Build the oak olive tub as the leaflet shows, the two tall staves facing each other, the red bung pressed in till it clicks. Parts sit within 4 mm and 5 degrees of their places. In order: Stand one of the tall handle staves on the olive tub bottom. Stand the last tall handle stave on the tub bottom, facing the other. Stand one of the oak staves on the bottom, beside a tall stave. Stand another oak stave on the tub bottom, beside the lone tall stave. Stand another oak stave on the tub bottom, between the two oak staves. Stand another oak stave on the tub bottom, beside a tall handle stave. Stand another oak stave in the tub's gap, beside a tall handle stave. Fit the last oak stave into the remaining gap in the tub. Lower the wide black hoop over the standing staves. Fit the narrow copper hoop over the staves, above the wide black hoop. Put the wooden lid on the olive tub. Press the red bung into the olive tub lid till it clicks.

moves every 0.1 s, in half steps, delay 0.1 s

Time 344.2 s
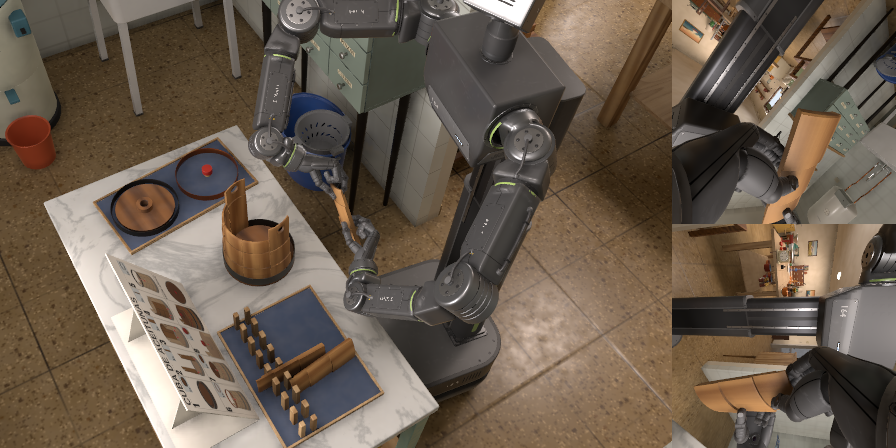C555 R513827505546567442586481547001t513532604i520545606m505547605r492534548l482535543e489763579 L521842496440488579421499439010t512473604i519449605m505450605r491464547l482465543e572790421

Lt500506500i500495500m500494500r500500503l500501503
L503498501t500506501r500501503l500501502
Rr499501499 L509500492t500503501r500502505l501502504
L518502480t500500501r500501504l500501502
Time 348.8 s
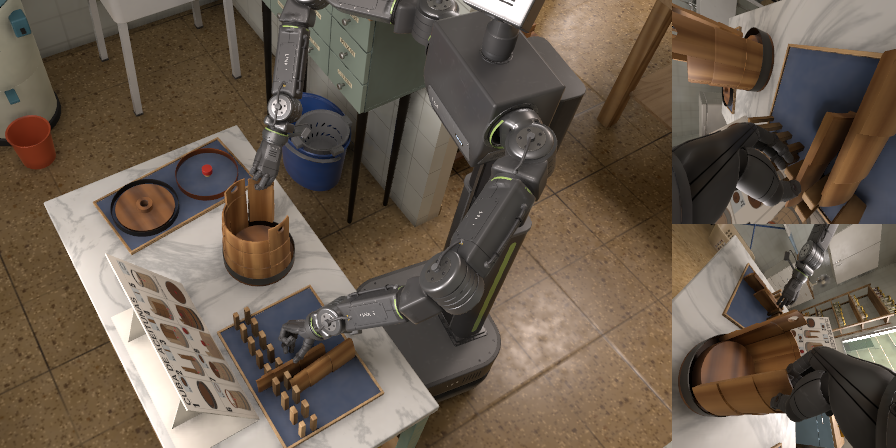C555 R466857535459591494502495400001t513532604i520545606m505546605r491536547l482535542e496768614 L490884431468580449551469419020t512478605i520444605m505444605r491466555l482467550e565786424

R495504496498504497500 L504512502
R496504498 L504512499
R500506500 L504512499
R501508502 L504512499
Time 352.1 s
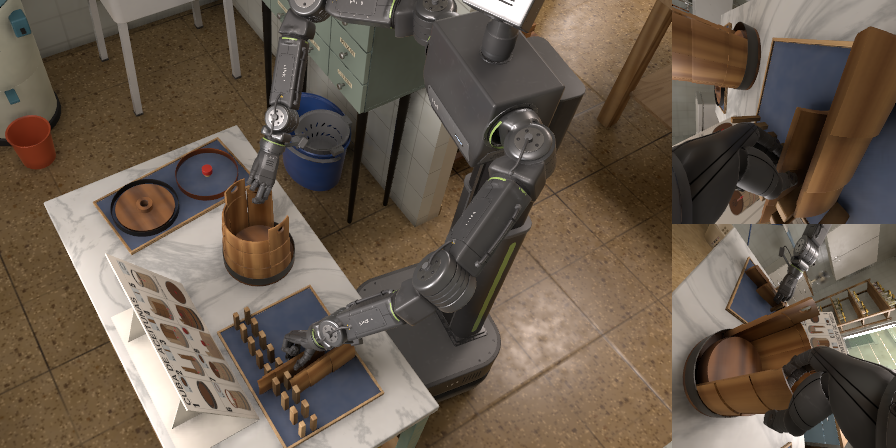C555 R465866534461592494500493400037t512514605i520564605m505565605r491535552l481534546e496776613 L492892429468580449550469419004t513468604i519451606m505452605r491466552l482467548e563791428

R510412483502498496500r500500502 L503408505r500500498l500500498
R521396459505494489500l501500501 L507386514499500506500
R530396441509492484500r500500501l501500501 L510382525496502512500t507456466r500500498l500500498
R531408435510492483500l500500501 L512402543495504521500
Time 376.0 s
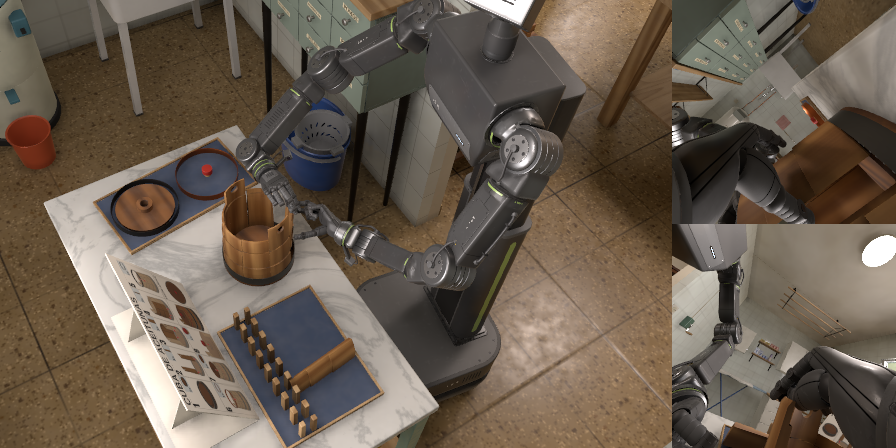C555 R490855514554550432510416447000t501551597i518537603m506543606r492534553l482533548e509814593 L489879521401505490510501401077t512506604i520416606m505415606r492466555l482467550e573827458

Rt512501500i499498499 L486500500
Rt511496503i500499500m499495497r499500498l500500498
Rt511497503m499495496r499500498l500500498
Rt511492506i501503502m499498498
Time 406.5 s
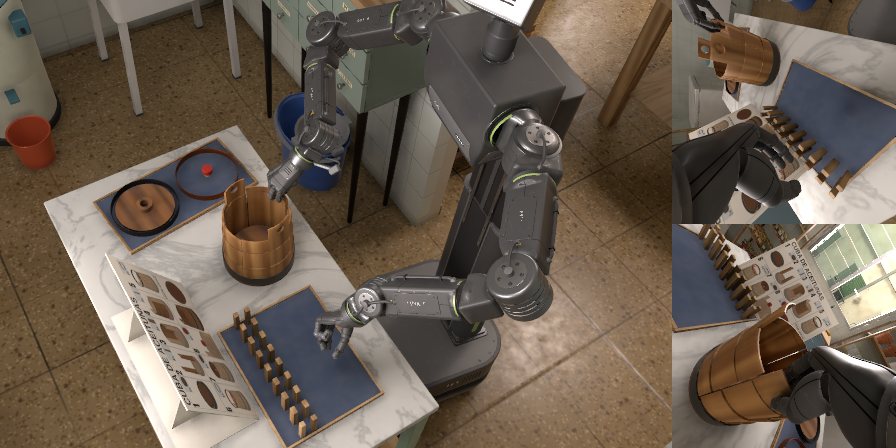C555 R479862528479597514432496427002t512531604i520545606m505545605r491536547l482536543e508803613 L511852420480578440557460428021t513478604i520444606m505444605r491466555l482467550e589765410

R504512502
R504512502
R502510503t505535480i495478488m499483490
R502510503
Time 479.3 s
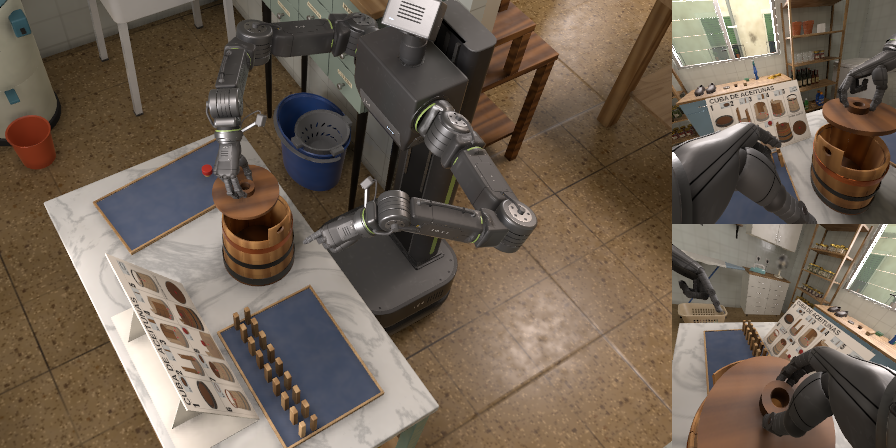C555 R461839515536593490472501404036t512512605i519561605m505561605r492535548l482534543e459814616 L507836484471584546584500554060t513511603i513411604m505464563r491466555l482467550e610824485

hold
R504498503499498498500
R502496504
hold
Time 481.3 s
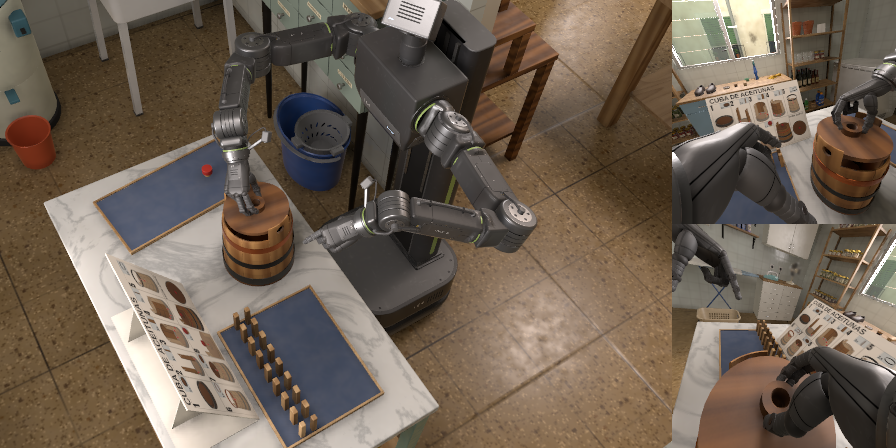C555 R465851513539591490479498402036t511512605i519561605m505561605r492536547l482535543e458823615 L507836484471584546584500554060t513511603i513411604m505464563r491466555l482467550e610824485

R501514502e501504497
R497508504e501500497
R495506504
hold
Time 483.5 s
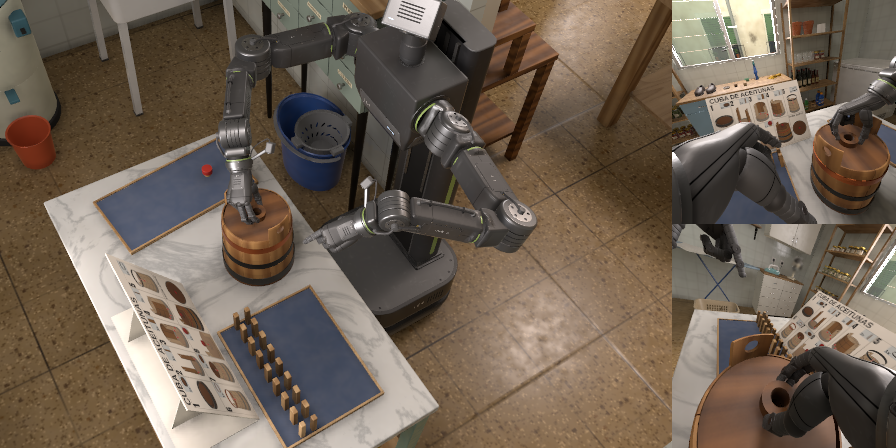C555 R465859513535593492479499402038t512511605i520561605m505562606r491536547l482535543e458825614 L507836484471584546584500554060t513511603i513411604m505464563r491466555l482467550e610824485

Rt500499500i500502500m500502500
Rt500498500i500502500m500502500
Rt500495500i500506500m500507500r500499501l500500501
R502496504t500492500i500511500m500511500r500500503l500499503
Rt500495500r500499504
Rl501498504
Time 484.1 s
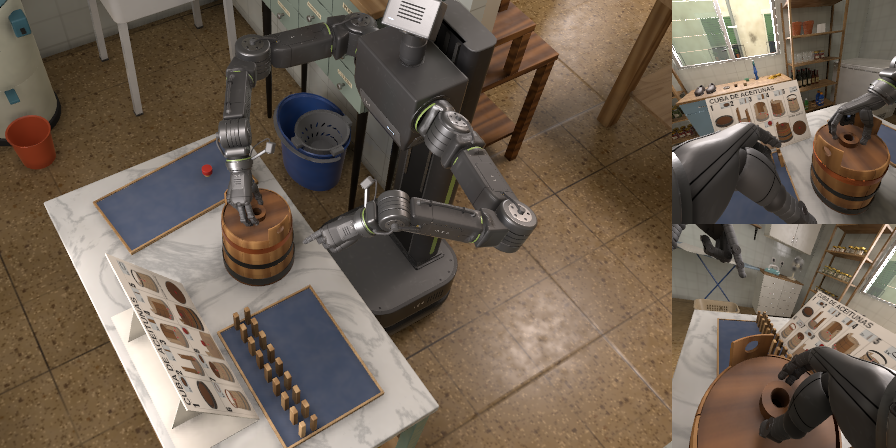C555 R466858513535593491479499402056t512503605i520572606m505573606r491536550l481534545e458825615 L507836484471584546584500554060t513511603i513411604m505464563r491466555l482467550e610824485

R501486502t501500500r501498504l501499503
R500470504r500499504l500500502
R497438508500502500500r500499503l500500501
R490414520501506502500t500501500l500500501
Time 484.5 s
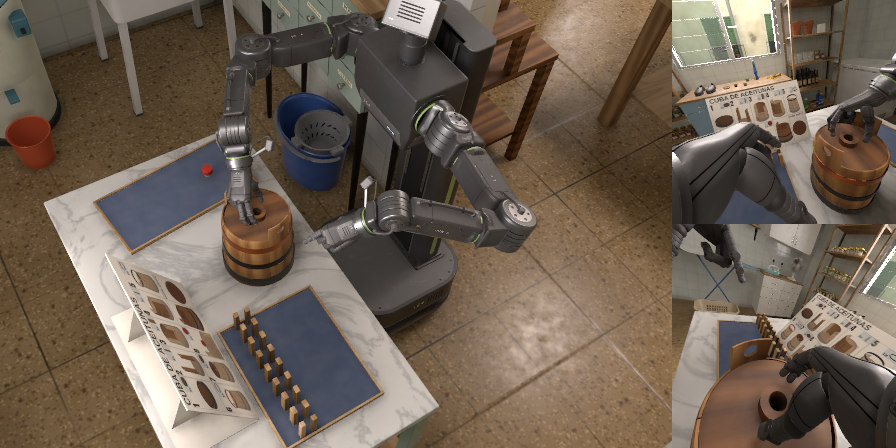C555 R465855513534593491479499402058t513503605i520574605m505575606r492534554l482533548e458824614 L507836484471584546584500554060t513511603i513411604m505464563r491466555l482467550e610824485

R472414553504516505500r500500501e491442542
R454430586505528506500l501500501e480446576
R439454610506536508500e477452601
R432476620506538508500e479470611 L500498504500500500500
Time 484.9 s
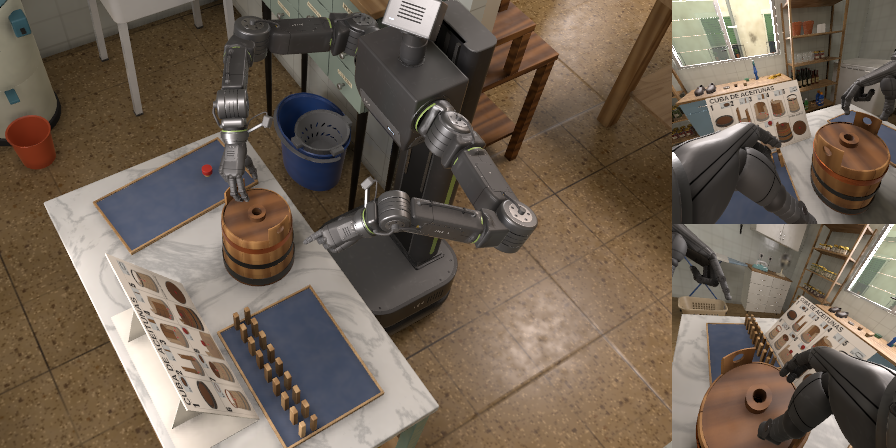C555 R460842522531595490468500405058t513504605i520574605m505575606r492534555l482533549e457815621 L507836484471584546584500554060t513511603i513411604m505464563r491466555l482467550e610824485

R431500621508538507500l500500501e485482609
R431524618508538507500e489496604
R435550612508536507500e494508600
R441570605508534507500
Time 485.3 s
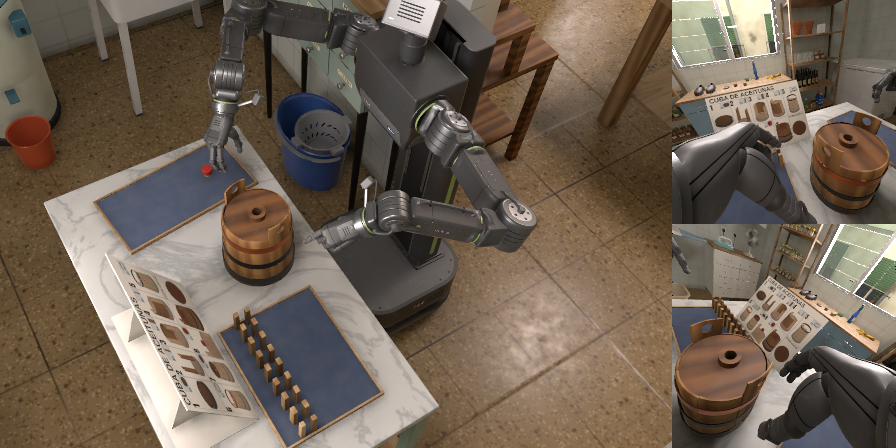C555 R446844545522597487444501417058t513504605i520574605m505575606r492534555l482533550e453811646 L507836484471584546584500554060t513511603i513411604m505464563r491466555l482467550e610824485

R446586598508532507500
R449596590506530508500
R453602584505528506500
R457608578505524506500
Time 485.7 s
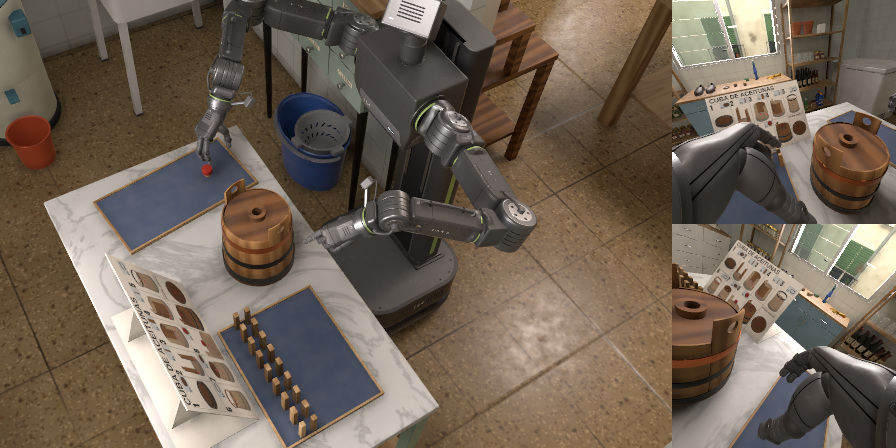C555 R437858560516598486431501428058t513504605i520574605m505575606r492534555l482533550e453816657 L507836484471584546584500554060t513511603i513411604m505464563r491466555l482467550e610824485

R460612574505524506500e505540544
R460612571505522506500
R464608565504522505500
R468600559504520505500
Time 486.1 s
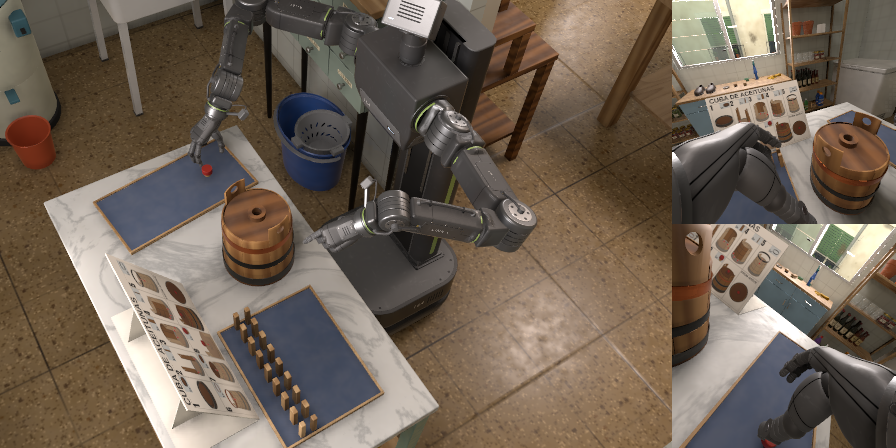C555 R428880574510599487420501440058t513504605i520574605m505575606r492534555l482533550e455825668 L507836484471584546584500554060t513511603i513411604m505464563r491466555l482467550e610824485

R477578546504514503500
R484552532502510504500
R492526517
hold
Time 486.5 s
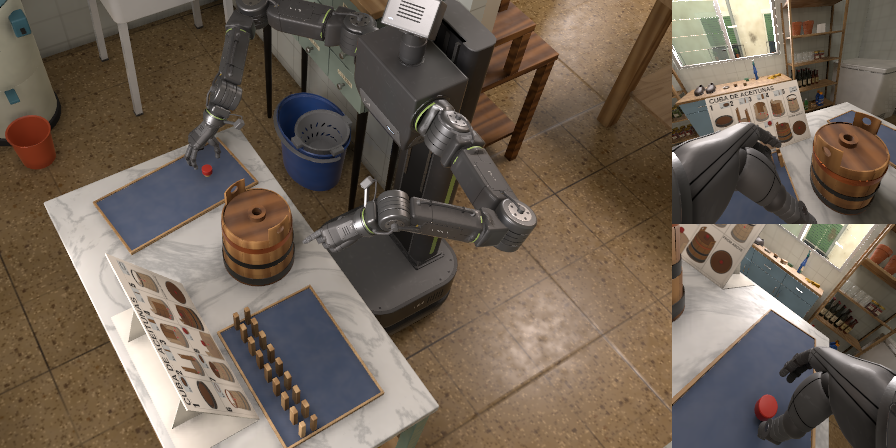C555 R425891580508599488416500446058t513504605i520574605m505575606r492534555l482533550e455830671 L506836484471584546584500554060t513511603i513411604m505464563r491466555l482467550e610824485

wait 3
R501498502
hold
R500498500
hold
hold
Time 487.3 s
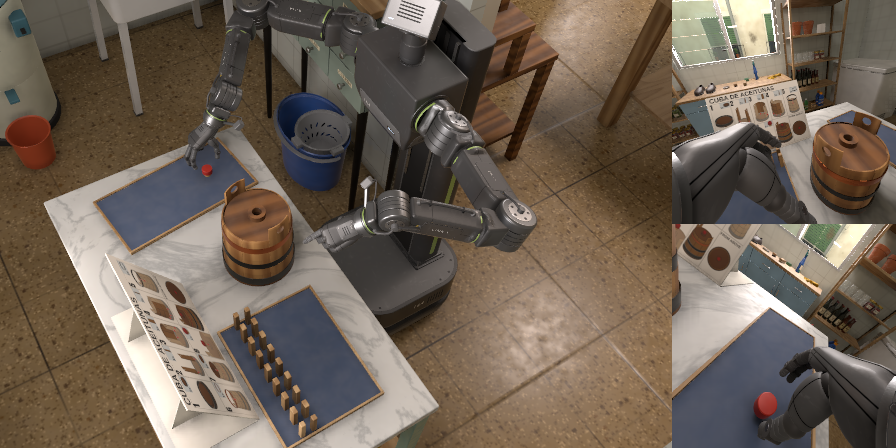C555 R424892580507599488416500446058t513504605i520574605m505575606r492534555l482533550e455830671 L507836484471584546584500554060t513511603i513411604m505464563r491466555l482467550e610824485

hold
R501500502t500501500i500498500m500497500
R501502502t500503500i500495500m500495500
R501506502
R501510502t500503500i500495500m500495500
R501516502t500503500i500495500m500495500
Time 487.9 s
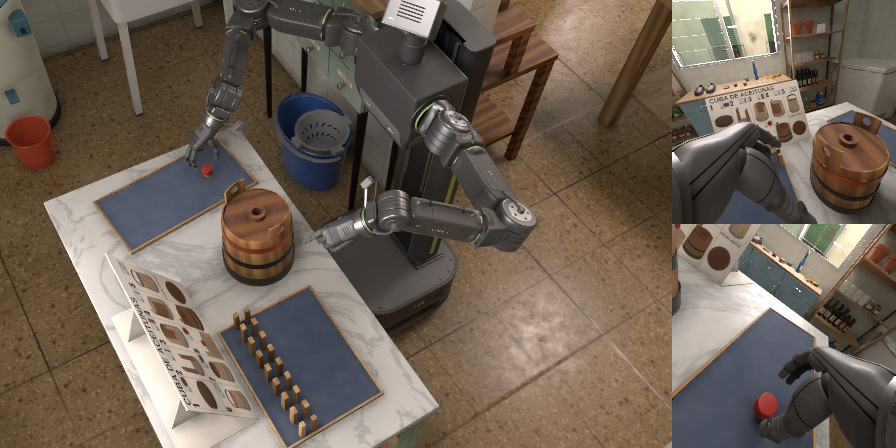C555 R424892580507599488416500446052t513506605i520570605m505571606r492534555l482533550e455831671 L507836484471584546584500554060t513511603i513411604m505464563r491466555l482467550e610824485

R503522501t500503500i500495500m500494500
R502526499t500503500i500495500m500494500
R502528499t500503500i500495500m501494500
R503524501t500504500i500495500m501494500
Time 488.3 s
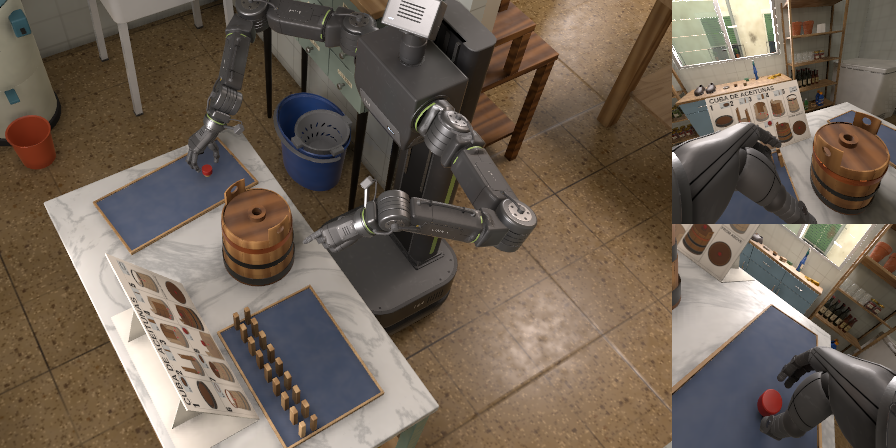C555 R424896580507599488416500446042t513509605i520564605m505564606r492534555l482533550e455832670 L507836484471584546584500554060t513511603i513411604m505464563r491466555l482467550e610824485

R501518502t500504500i500495500m500494500
R501510502499500498500t500504500i500495500m500494500
Rt500505500i500495500m500494500
Rt500506500i500495500m500494500
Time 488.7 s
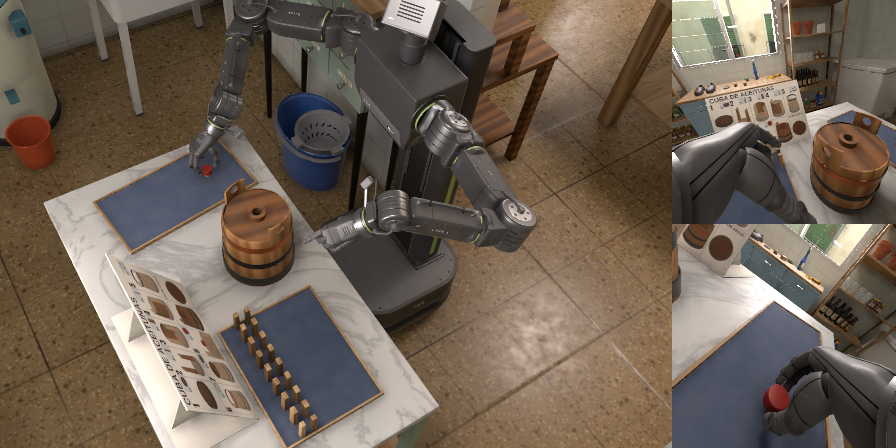C555 R424900580507599488416500446032t513513605i520558605m505557606r492534555l482533550e455834670 L507836484471584546584500554060t513511603i513411604m505464563r491466555l482467550e610824485

Rt500506500i500495500m500493500
Rt500501500i500494500m500498499
Rt500506499i500498499m500496498
Rt501516496i499495498m499493496r500500498l500500498
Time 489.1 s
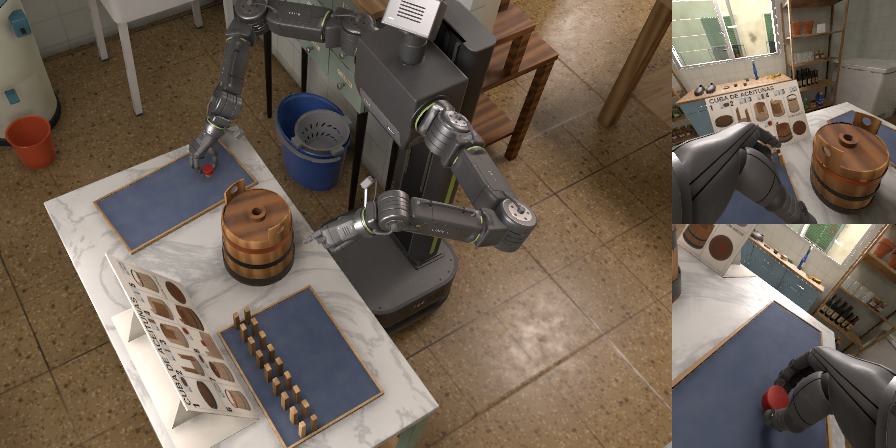C555 R424900580508599488416500446025t513516605i520554606m506553607r492534555l482533550e455834670 L507836484471584546584500554060t513511603i513411604m505464563r491466555l482467550e610824485

Rt502525493i499492496m499489495
Rt502526492i499490496m499488494r500500497l501500498
Ri499488496m500487494l501501498
Rr500500498
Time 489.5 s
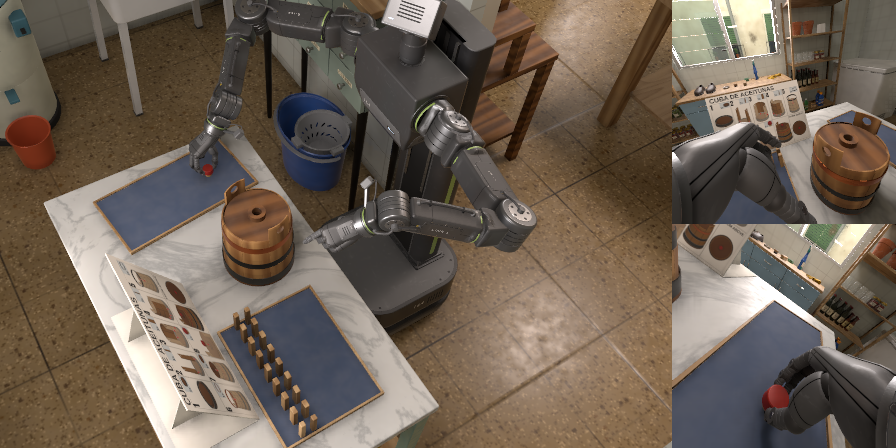C555 R424900580508599488416500446022t513518604i520554605m505553606r492534553l482533548e455834670 L507836484471584546584500554060t513511603i513411604m505464563r491466555l482467550e610824485

Rt501524493r500500498l500500498
Rr500500498l500500498
R501496502
R501484502t502525493i497490497r500500498l500500498e498488496
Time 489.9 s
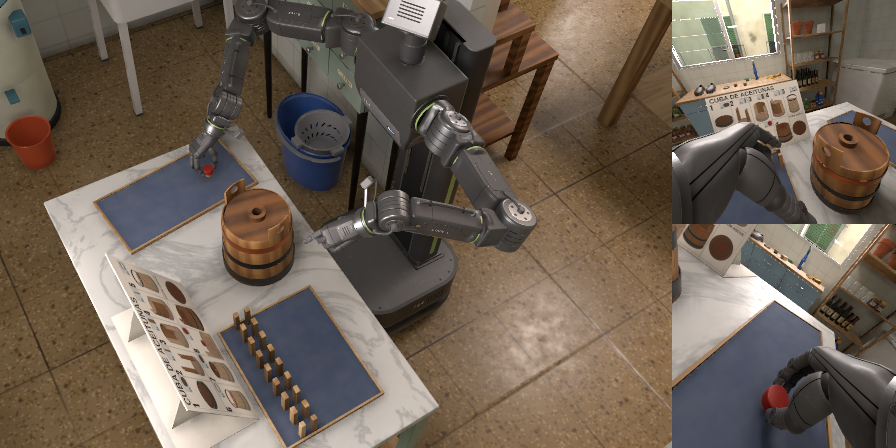C555 R424900580508599488416500446022t513518605i521553605m506553606r492534551l482534546e455834670 L507836484471584546584500554060t513511603i513411604m505464563r491466555l482467550e610824485

R502466499e498480496
R503436496e498468501
R506406489t503524492i498489496r500501498l500501499
R510386473
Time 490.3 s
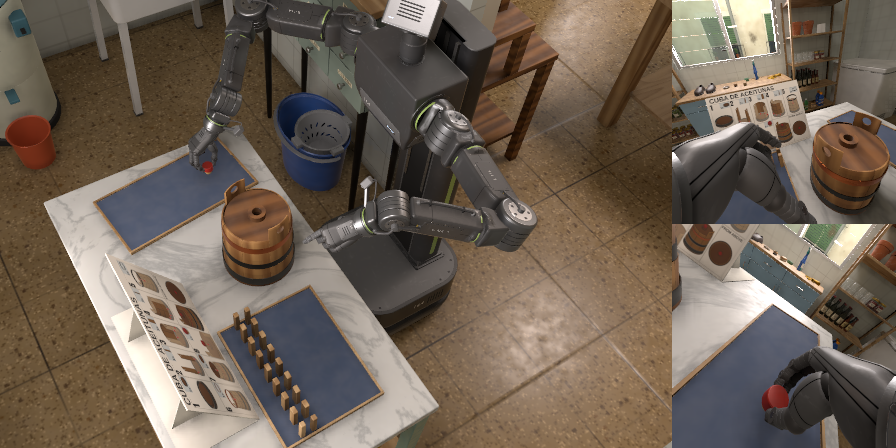C555 R425894580508599488416500446022t513518605i520553605m506553606r492534549l482534544e455831670 L507836484471584546584500554060t513511603i513411604m505464563r491466555l482467550e611823485

R516376455
R521376442498500501500e491448451
R525378435e492444444
R529380429e494442435
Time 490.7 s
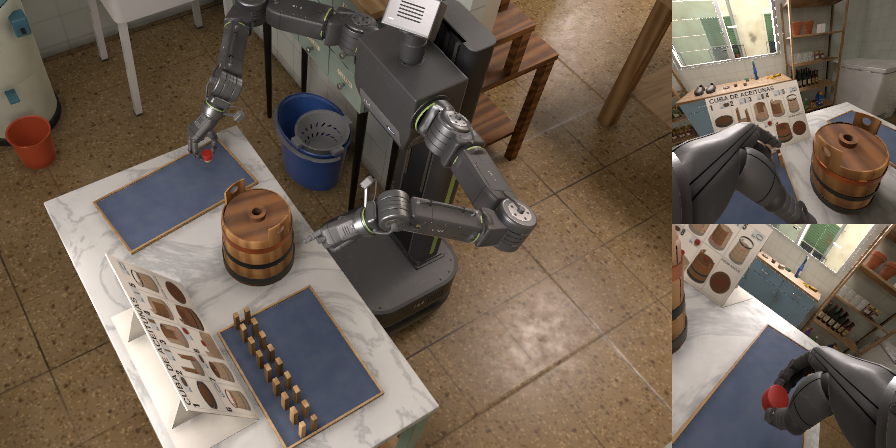C555 R427874573508599488416500446022t513518604i520553605m506552606r492535548l482535544e454823666 L507836484471584546584500554060t513511603i513411604m505464563r491466555l482467550e610824485

R533386423e497444427
R539392418e501444418
R543398413497500499500
R552408407e513444406
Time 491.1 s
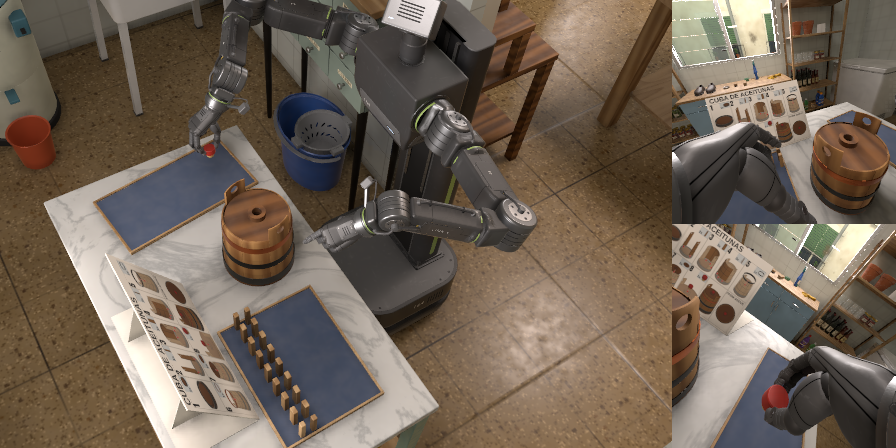C555 R432853559508599487415500447022t513518604i520553605m506552606r492535548l482535544e453813654 L507836484471584546584500554060t513511603i513411604m505464563r491466555l482467550e610824485

R558420402e524436400
R566440396e532442393
R574464395e541444390
R583492393500500500500e544462391
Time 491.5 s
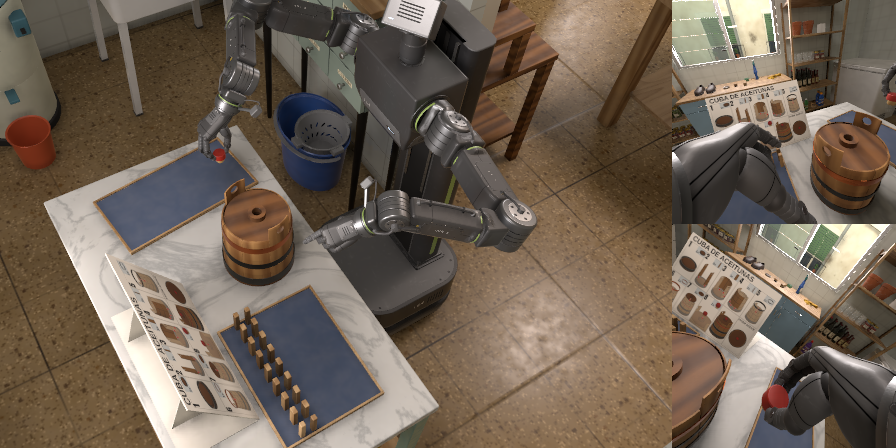C555 R442839541508599487415500447022t513518604i520553605m506552606r492535548l482535544e457802636 L507836484471584546584500554060t513511603i513411604m505464563r491466555l482467550e610824485

R585516399e544482391
R583534408501500502500e540504397 L500498504
R576542421501498502500e537514410
R559538442
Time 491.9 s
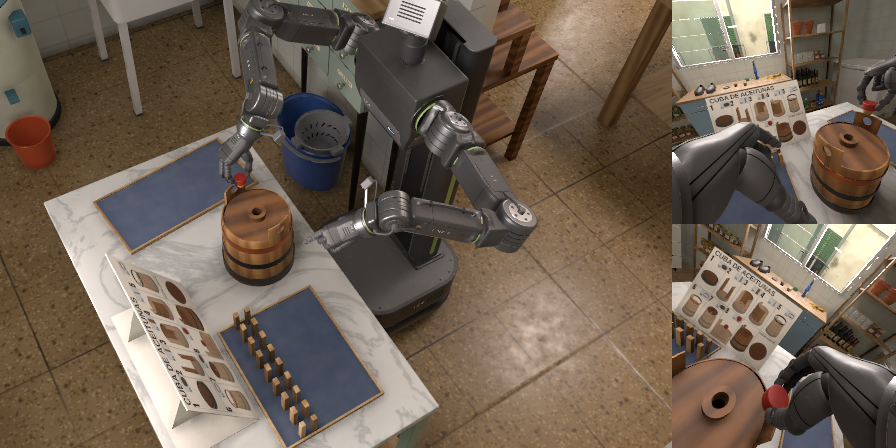C555 R456840522508599488415500447022t513518604i520553605m506552606r492535548l482535544e465797617 L507836484471584546584500554060t513511603i513411604m505464563r491466555l482467550e610824485

R540528464500500500500
R521514484
R509504496
hold
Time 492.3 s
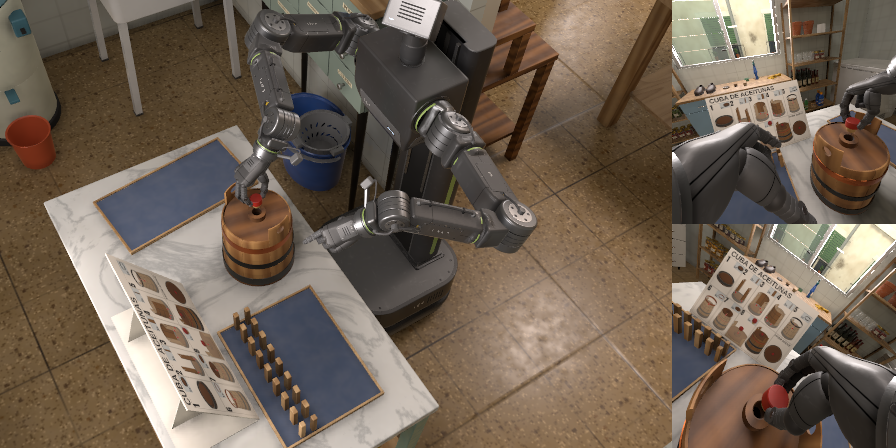C555 R465846513508599489416500446022t513518604i520553605m506552606r492535548l482535544e469799607 L507836484471584546584500554060t513511603i513411604m505464563r491466555l482467550e610824485

R502498504
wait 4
R500498504
hold
hold
hold
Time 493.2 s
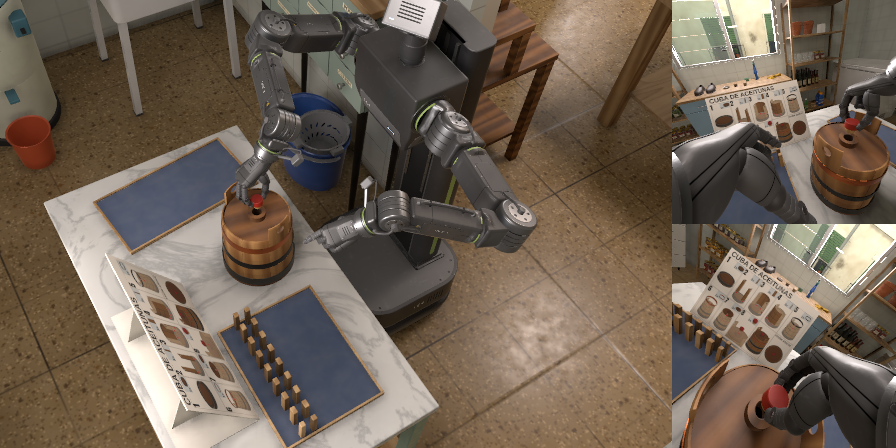C555 R465846513508599488416500446022t513518604i520553605m506552606r492535548l482535544e469799607 L507836484471584546584500554060t513511603i513411604m505464563r491466555l482467550e610824485

R502500504
R502504504501500502500
R500508504
R500510504504500503500
R500510504504500503500
R502512504504500505500
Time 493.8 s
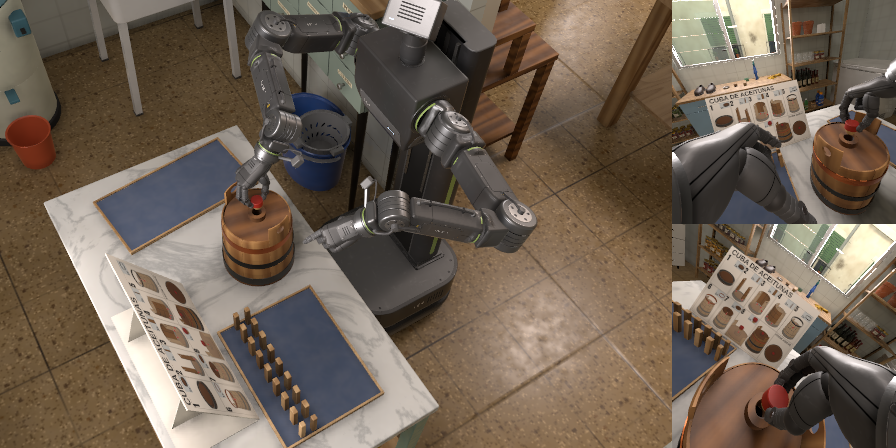C555 R465847514507599489416500446022t513518604i520553605m506552606r492535548l482535544e469800607 L507836484471584546584500554060t513511603i513411604m505464563r491466555l482467550e610824485

R501512502
R501512502504500503500
R499510503502500504500
R500512504
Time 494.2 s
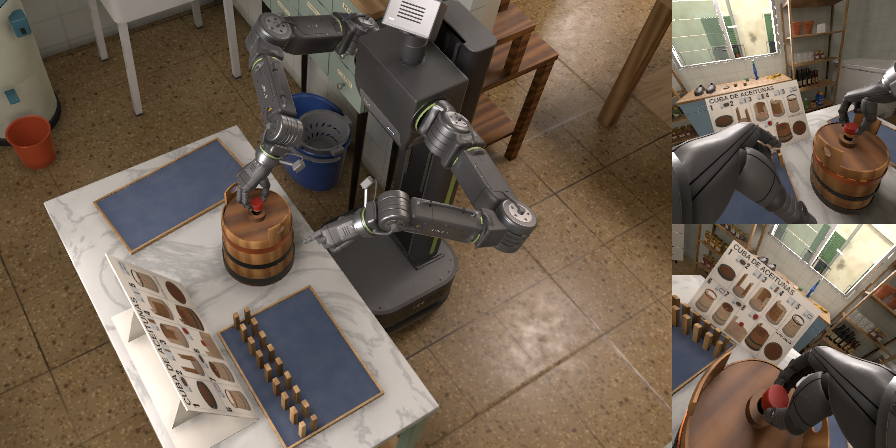C555 R465849514505600492416499446022t513518604i520553605m506552606r492535548l482535544e470800606 L507836484471584546584500554060t513511603i513411604m505464563r491466555l482467550e610824485

R500512504
R500512504500500500500
R502510504
R502510504
